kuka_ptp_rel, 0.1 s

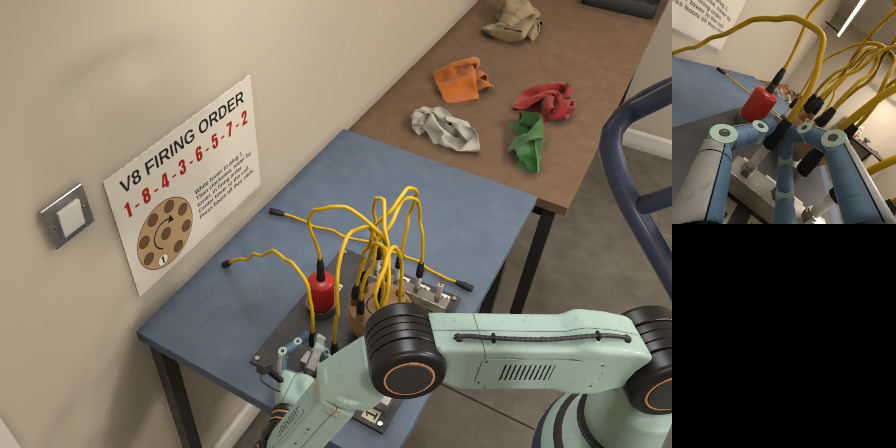R joints -35 71 75 103 -107 56, 507 99 927, 27 -96 10, -96 -25 12, 8, tips 0 -18 145, 4 7 141, -7 6 141. Torso joints 292. Base. Camera 114 696 1904, 37 -63 -69, -86 -52 1

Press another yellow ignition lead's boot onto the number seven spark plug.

PTP_REL {A1 0.11, A2 0.18, A3 -0.17, A4 -0.08, A5 0.07, A6 -0.02}
GRIP(9.1)
SET_thumb({thumb_x 0.0, thumb_y -1.3, thumb_z 0.1})
SET_index({index_x 3.1, index_y 1.0, index_z 0.1})
SET_middle({middle_x -2.0, middle_y 2.0, middle_z 0.1})
